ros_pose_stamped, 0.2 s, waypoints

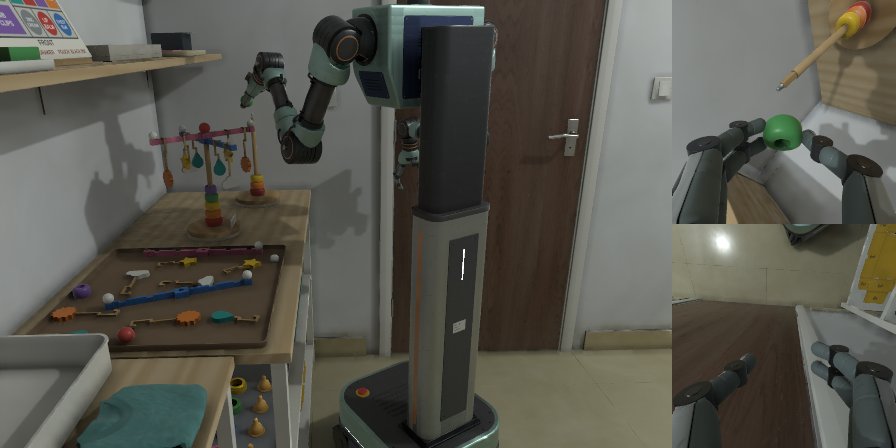R 470 -324 854, 11 -12 -99, 40 91 -7, 59, tips 0 -39 146, 12 37 147, -12 38 146. L 639 268 1211, 85 3 -52, -40 67 -62, 36, tips 0 27 145, 12 -27 147, -12 -26 147. Base. Camera -1115 951 1390, 81 -48 -33, -51 -86 -2
right_pose: {position: {x: 0.4696, y: -0.3243, z: 0.8544}, orientation: {x: 0.202, y: 0.976, z: -0.050, w: 0.068}}
right_gripper: {position: 0.0594}
right_thumb: {thumb_x: 0.0000, thumb_y: -0.0389, thumb_z: 0.1458}
right_index: {index_x: 0.0115, index_y: 0.0375, index_z: 0.1467}
right_middle: {middle_x: -0.0115, middle_y: 0.0376, middle_z: 0.1464}
left_pose: {position: {x: 0.6389, y: 0.2684, z: 1.2107}, orientation: {x: -0.360, y: 0.795, z: -0.187, w: 0.451}}
left_gripper: {position: 0.0358}
left_thumb: {thumb_x: 0.0000, thumb_y: 0.0265, thumb_z: 0.1452}
left_index: {index_x: 0.0115, index_y: -0.0271, index_z: 0.1465}
left_middle: {middle_x: -0.0115, middle_y: -0.0257, middle_z: 0.1466}
base: {forward: 0.0000, left: 0.0000, turn_left: 0.000}

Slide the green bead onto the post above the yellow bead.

right_pose: {position: {x: 0.4692, y: -0.3246, z: 0.8543}, orientation: {x: 0.202, y: 0.976, z: -0.050, w: 0.068}}
right_gripper: {position: 0.0602}
right_thumb: {thumb_x: 0.0000, thumb_y: -0.0392, thumb_z: 0.1459}
right_index: {index_x: 0.0115, index_y: 0.0378, index_z: 0.1468}
right_middle: {middle_x: -0.0115, middle_y: 0.0380, middle_z: 0.1464}
left_pose: {position: {x: 0.6672, y: 0.2499, z: 1.2038}, orientation: {x: -0.228, y: 0.889, z: -0.094, w: 0.386}}
left_gripper: {position: 0.0210}
left_thumb: {thumb_x: 0.0000, thumb_y: 0.0176, thumb_z: 0.1422}
left_index: {index_x: 0.0115, index_y: -0.0191, index_z: 0.1445}
left_middle: {middle_x: -0.0115, middle_y: -0.0187, middle_z: 0.1446}
base: {forward: -0.0001, left: 0.0000, turn_left: 0.000}
